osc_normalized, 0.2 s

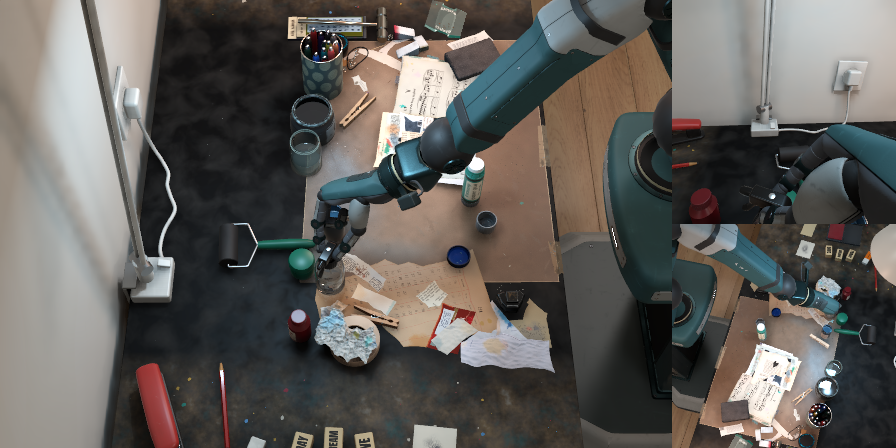R 581 145 101, 28 54 -80, 89 -45 0, 4, tips 16 33 124, 16 58 126, 7 45 63. Camera 537 871 1384, 2 -51 -86, -100 -1 -2

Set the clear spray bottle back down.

[0.000, -0.001, 0.004, 0.000, 0.000, 0.000, 0.86, -0.001, -0.034, 0.008, 0.000, 0.033, 0.006, 0.000, 0.000, 0.000]
